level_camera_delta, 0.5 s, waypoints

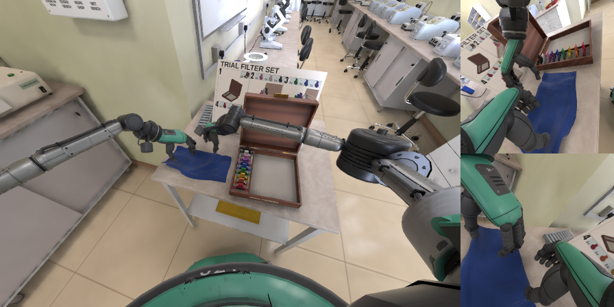R -77 477 441, -12 99 -5, -51 -2 86, 55, tips 15 12 124, 21 82 125, 4 81 125, -12 82 122, -28 84 109. L -182 480 385, 5 100 -3, -86 2 -51, 55, tips 15 -12 125, 21 -81 125, 4 -82 125, -12 -82 121, -28 -84 109. Base. Head -7 46. Camera 546, 1 77 64, 100 -1 0

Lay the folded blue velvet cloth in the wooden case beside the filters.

R465503498500432502500t500500500i500500500m500500500r500500500l500500500 L530503478504561503501t500501500i500500500m500500500r499500500l500500500 B500500500 E501500
